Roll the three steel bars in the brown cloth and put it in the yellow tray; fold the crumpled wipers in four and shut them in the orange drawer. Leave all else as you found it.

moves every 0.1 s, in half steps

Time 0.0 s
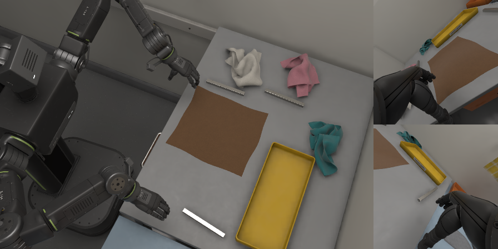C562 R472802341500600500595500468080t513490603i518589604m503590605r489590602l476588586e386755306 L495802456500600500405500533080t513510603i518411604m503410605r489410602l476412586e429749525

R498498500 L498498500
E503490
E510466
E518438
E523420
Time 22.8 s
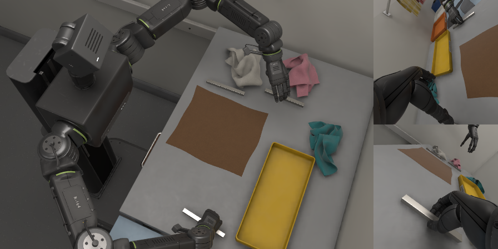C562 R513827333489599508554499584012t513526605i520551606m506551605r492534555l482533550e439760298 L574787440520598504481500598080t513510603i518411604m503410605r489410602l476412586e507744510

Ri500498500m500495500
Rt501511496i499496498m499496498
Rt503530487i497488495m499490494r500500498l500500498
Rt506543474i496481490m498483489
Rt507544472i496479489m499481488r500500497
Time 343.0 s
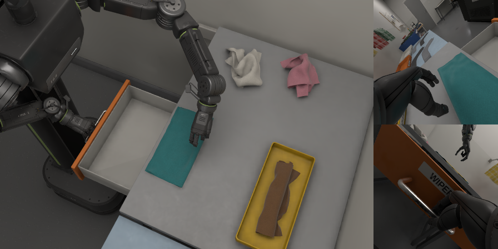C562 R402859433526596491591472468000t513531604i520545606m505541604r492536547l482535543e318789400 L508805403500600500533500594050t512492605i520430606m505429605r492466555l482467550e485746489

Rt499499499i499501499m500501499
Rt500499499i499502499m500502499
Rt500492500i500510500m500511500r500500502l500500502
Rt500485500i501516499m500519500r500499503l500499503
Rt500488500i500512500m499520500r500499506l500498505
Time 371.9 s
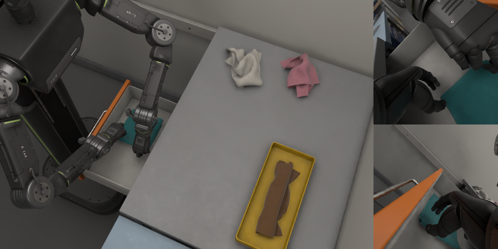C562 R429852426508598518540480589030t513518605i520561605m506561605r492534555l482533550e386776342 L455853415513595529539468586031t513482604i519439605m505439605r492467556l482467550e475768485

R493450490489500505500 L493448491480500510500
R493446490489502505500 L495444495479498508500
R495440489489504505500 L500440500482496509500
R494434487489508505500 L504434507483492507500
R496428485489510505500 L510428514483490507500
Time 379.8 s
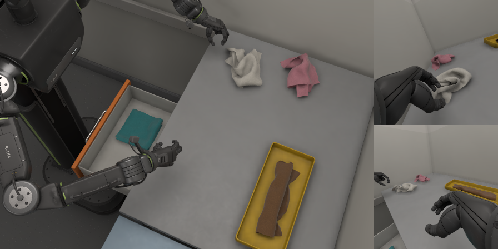C562 R483792388499571571600500502030t513518605i520561605m505561605r492534555l482533550e389756332 L529803503519592466402517492022t513479604i519444605m505443605r492466555l482467550e448734563

L497520526478460487500m500499500
L497522526481460484500
L497522526484460481500
L496522524486458479500
L496524522486458479500
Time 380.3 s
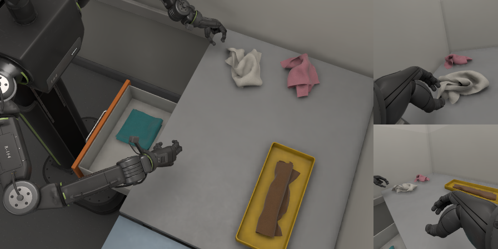C562 R483792388499571571600500502030t513518605i520561605m505561605r492534555l482533550e389756332 L530807508537585462410523464023t513478604i519443605m505442605r492466556l483467550e449736563

L498524521486458479500
L498524521486458479500
L498526521486460479500
L498526521486460479500
L498526521486460481500
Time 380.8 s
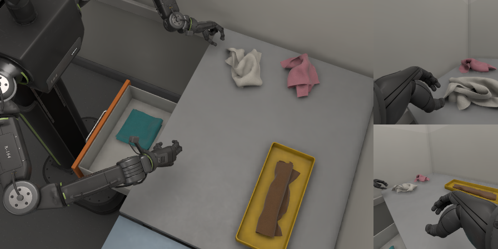C562 R483792388499571571600500502030t513518605i520561605m505561605r492534555l482533550e389756332 L530812513558575467427530438023t513478604i520442605m505442605r492466556l483467550e452741560

L499522519487464483500
L498516515490472486500e523524477
L498510509495482491500e515514486
hold
hold
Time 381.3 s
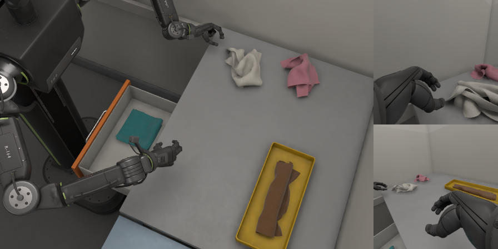C562 R483792388499571571600500502030t513518605i520561605m505561605r492534555l482533550e389756332 L531815516569567474442531425023t513478604i519442605m505442605r492466556l483467550e455746556

L498498501500498500500
L498498501
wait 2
L501502498
L507506496
L515512494
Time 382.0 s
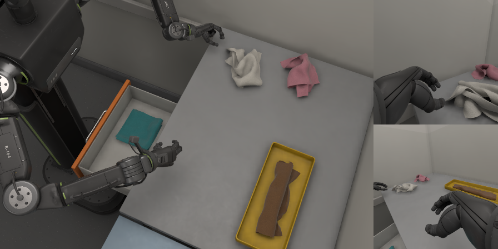C562 R483792388499571571600500502030t513518605i520561605m505561605r492534555l482533550e389756332 L531816516570567475443531424023t513478604i520442605m505442605r492466556l483467550e456746556

L521516492
L525518491
L524518489
L524518489
L524518489
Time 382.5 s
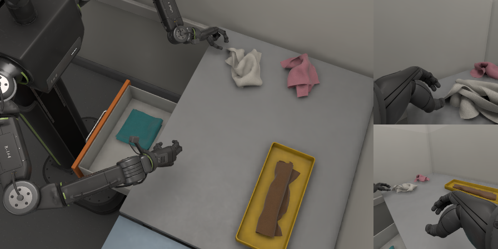C562 R483792388499571571600500502030t513518605i520561605m505561605r492534555l482533550e389756332 L536819514570567475443531424023t513478604i519442605m505442605r492466556l483467550e458750553

L520518490
L516516491
L515514494
L513512494
L511510495
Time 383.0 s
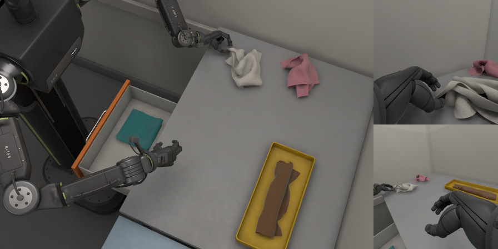C562 R483792388499571571600500502030t513518605i520561605m505561605r492534555l482533550e389756332 L540823512570567475443531424023t513478604i519442605m505442605r492466556l483467550e461753549

L508508498
L503504497
hold
hold
hold
Lt500496500i500505500m500504500
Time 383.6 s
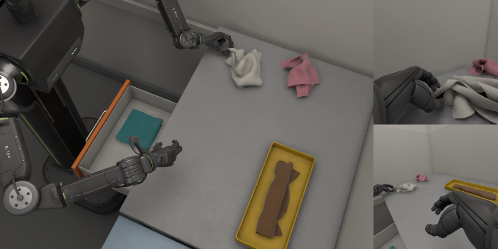C562 R483792388499571571600500502030t513518605i520561605m505561605r492534555l482533550e389756332 L541824512570567475443531424023t513478604i519442605m505442605r492466556l483467550e461754548

hold
Li500505500m500504500
Lt500497500i500505500m500504500
Lt500497500i500505500m500504500
Li500505500m500504500
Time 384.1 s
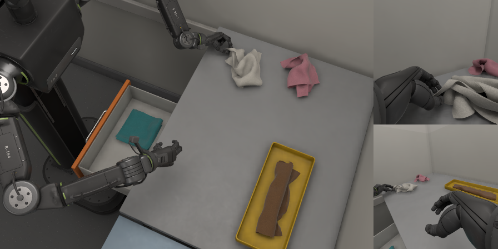C562 R483792388499571571600500502030t513518605i520561605m505561605r492534555l482533550e389756332 L541824512570567475443531424011t513473604i520451606m505449605r492466556l483467550e461754548

Lt500497500i500506500m500505500
Lt500497500i500505500m500505500
Lt500497500i500506499m500505500
Lt500497500i500506499m500505500
Lt500497500i500505499m500505500
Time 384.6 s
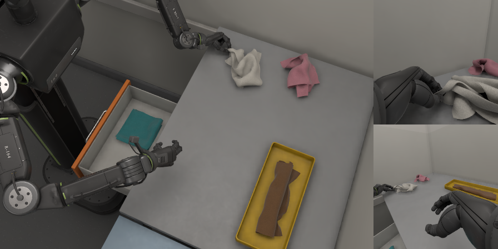C562 R483792388499571571600500502030t513518605i520561605m505561605r492534555l482533550e389756332 L541824512570567475443531424001t513470604i520458606m505456605r492466556l483467550e461754548

Lt500496500i500505499m500505500
Lt500495500m500506500
hold
Lt500492498i498504499m499504498r500500499
Lt501486495i497506497m499506496r500500497l500500498
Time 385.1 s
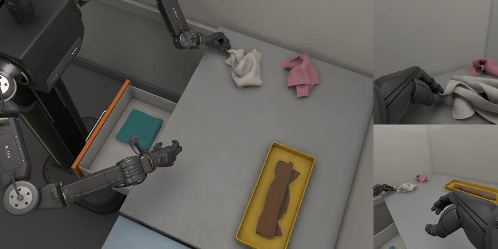C562 R483792388499571571600500502030t513518605i520561605m505561605r492534555l482533550e389756332 L541824512570567475443531424000t513471606i521460605m506459607r492466556l483467550e461754548

Lt501485495i497507497m499506496
hold
Lr500500498l500500498
Lr500500498
Lr500500498l500500498
Lr500500498l500500498
Lr500500498
Lr500500498l500499498
Lr500500498
Lr500499498
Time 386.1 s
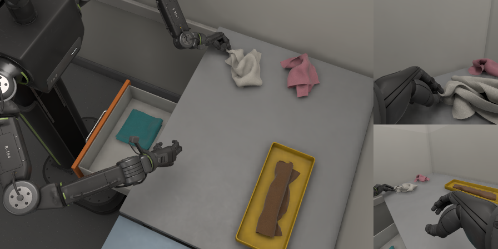C562 R483792388499571571600500502030t513518605i520561605m505561605r492534555l482533550e389756332 L541824512570567475443531424000t512471605i521460605m506460606r492466549l482466544e461754548

Ll500499499
L498494501
L498490499501502502500r499499499
L497480497502504506500
L497470497502506508500
L495462495503508510500r500499499
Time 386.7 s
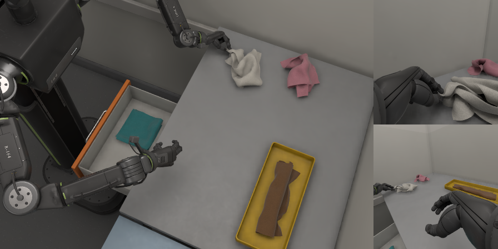C562 R483792388499571571600500502030t513518605i520561605m505561605r492534555l482533550e389756332 L541822511568569474441530425000t511471605i521460605m506460605r491465547l482465543e461752550

L495458497503510510500
L495458495503510512500
L495456495503510512500
L495460495503510512500
L495466495502508508500
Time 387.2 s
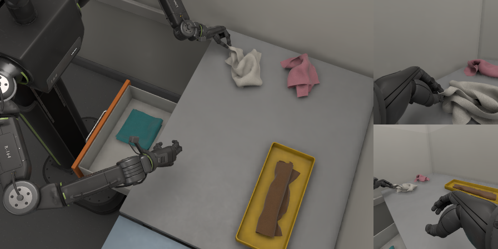C562 R483792388499571571600500502030t513518605i520561605m505561605r492534555l482533550e389756332 L541815511561574472435527429000t511470605i521460605m505460605r491464547l482465543e458746554

L495476497502506506500
hold
hold
hold
hold
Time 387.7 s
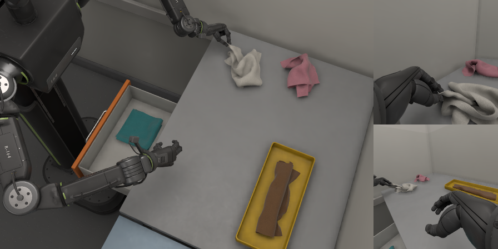C562 R483792388499571571600500502030t513518605i520561605m505561605r492534555l482533550e389756332 L540812510558576471432526432000t511470605i521460605m505460605r491464547l482465543e457744555

L496488495502504501500
L497476490505508505500
L499458480509514510500
L499444473512518513500
L499434467515522517500
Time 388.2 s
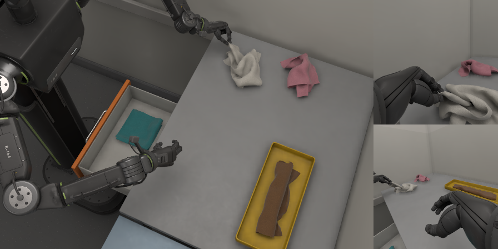C562 R483792388499571571600500502030t513518605i520561605m505561605r492534555l482533550e389756332 L540806507552580471426525438000t511470605i521460605m505460605r491464547l482465543e457742556

L499430467515524517500
L501428465515524517500
L501428465515524517500
L501430465515524517500
L498430463515524517500
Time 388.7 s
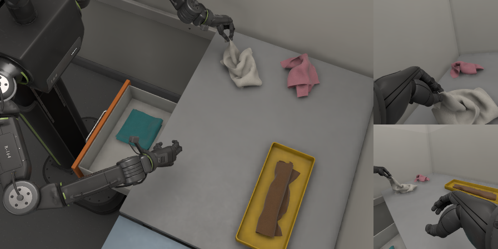C562 R483792388499571571600500502030t513518605i520561605m505561605r492534555l482533550e389756332 L540793501537589473414522453000t511470605i521460605m505460605r491464547l482465543e456737558

L498430461516524519500
L497432459516524519500
L496434457516524519500
L494434456515524517500
L492434455514522513500e526486480
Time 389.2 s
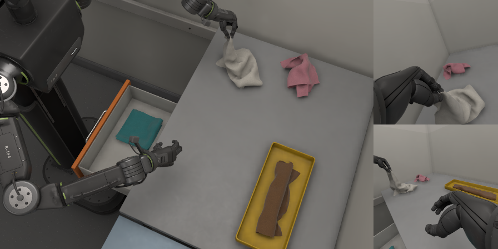C562 R483792388499571571600500502030t513518605i520561605m505561605r492534555l482533550e389756332 L539780493522595478406515469000t511470605i521460605m505460605r491464547l482465543e459735556

L489434453513520511500e527486478
L489436451513518509500e532484472
L488438449510516507500
L487440446510514507500
L486440444510514507500
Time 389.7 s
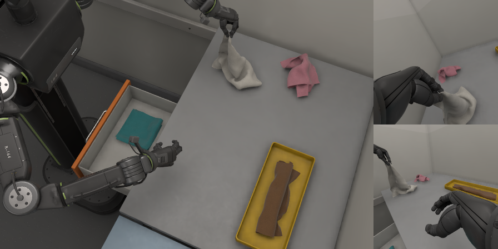C562 R483792388499571571600500502030t513518605i520561605m505561605r492534555l482533550e389756332 L537768484515598483402511481000t511469605i521460605m505460605r491464547l482465543e464732551

L484440442510514507500
Re502500501 L484440442510514507500e536476459
L482442443510514507500e534466457
L482442443510514507500e533456455
L483442440510514506500e531446454
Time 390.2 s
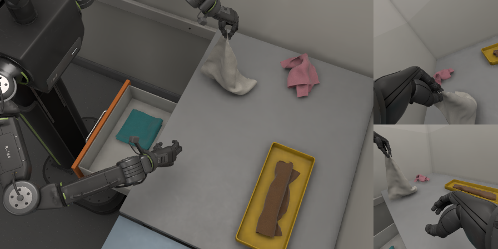C562 R483792388499571571600500502030t513518605i520561605m506561605r492534555l482533550e389756332 L534757473508599489401507491000t511469605i521460605m505460605r491464547l482465543e471727543

L483442440510514506500e526432453
L483444440510514507500e523426450
L481446441510514507500e520426447
L481448439510514507500e517428443
L478450437510514506500e513430442
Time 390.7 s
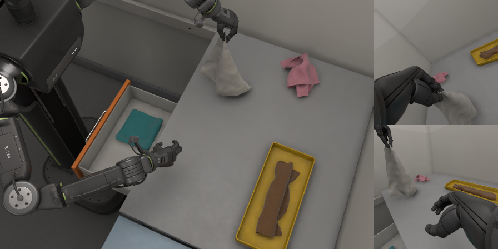C562 R483792388499571571600500502030t513518605i520561605m505561605r492534555l482533550e389756332 L531747461503600496400503501000t511469605i521460605m505460605r491464547l482465543e475714534

L478454437510512506500e511434441
L478458437509510504500e508438440
L478462436507508502500e508444438
L478466436504506501500e504446439
L476468436504504501500e501446437
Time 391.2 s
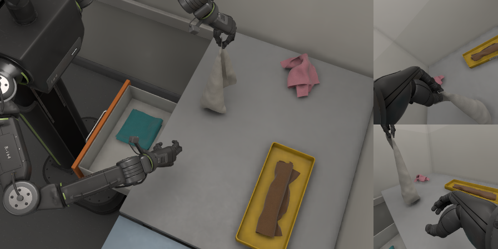C562 R483792388499571571600500502030t513518605i520561605m505561605r492534555l482533550e389756332 L527740448500600501400500508000t511469605i521460605m505460605r491464547l482465543e477702523

L476470436e497446437
L476474434504502499500e494446433
L475476432504502499500e491448430
L473478433504504499500e487448429
L473480433504504499500e484450428
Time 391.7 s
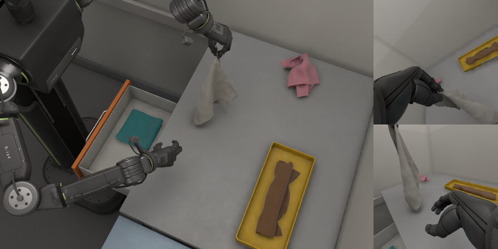C562 R483792388499571571600500502030t513518605i520561605m505561605r492534555l482533550e389756332 L523735435500600504400500509000t511469605i521460605m505460605r491464547l482465543e475691510

L473480433e481452424
L475482432504502499500e479456423
L475482432504502499500e476460422
L473480433504502499500e474464420
L473480433504502499500e469466419
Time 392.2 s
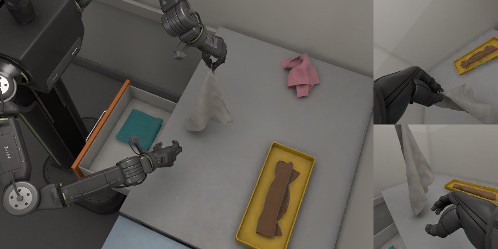C562 R483792388499571571600500502030t513518605i520561605m505561605r492534555l482533550e389756332 L518732422500600507401500511000t511469605i521460605m505460605r491464547l482465543e471682496

L474480435e468472422
L478484442502502499500e475482432
L481486455
L488492472
L493496490500502500500
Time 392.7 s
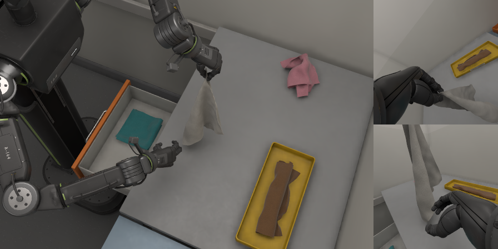C562 R483792388499571571600500502030t513518605i520561605m505561605r492534555l482533550e389756332 L514729412501600509401500512000t512469605i521460605m505460605r491464547l482465543e466678484

hold
hold
hold
hold
hold
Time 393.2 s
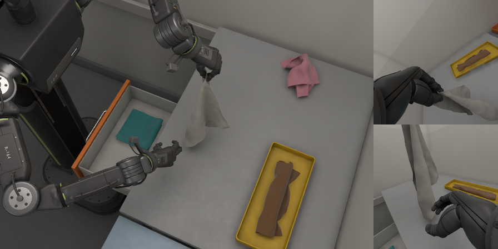C562 R483792388499571571600500502030t513518605i520561605m505561605r492534555l482533550e389756332 L514729412501600509401500512000t512469605i521460605m505460605r491464547l482465543e466679484

hold
hold
L500498506
hold
hold
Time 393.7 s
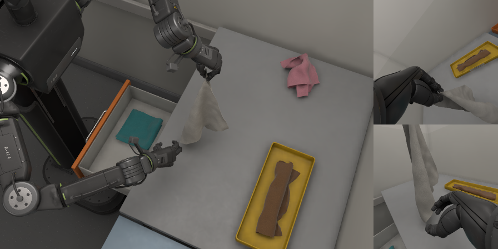C562 R483792388499571571600500502030t513518605i520561605m505561605r492534555l482533550e389756332 L514729412501600509401500512000t512469605i521460605m505460605r491464547l482465543e466679484

hold
hold
hold
hold
hold
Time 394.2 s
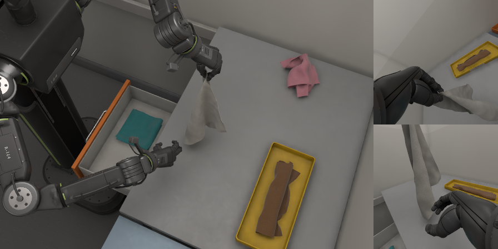C562 R483792388499571571600500502030t513518605i520561605m505561605r492534555l482533550e389756332 L515729412501600509401500512000t512469605i521460605m505460605r491464547l482465543e466679484

hold
hold
hold
hold
hold
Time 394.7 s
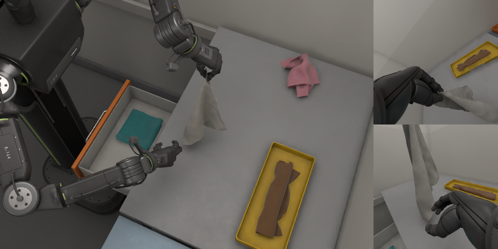C562 R483792388499571571600500502030t513518605i520561605m505561605r492534555l482533550e389756332 L515729412501600509401500512000t512469605i521460605m505460605r491464547l482465543e466679484

hold
hold
hold
hold
hold
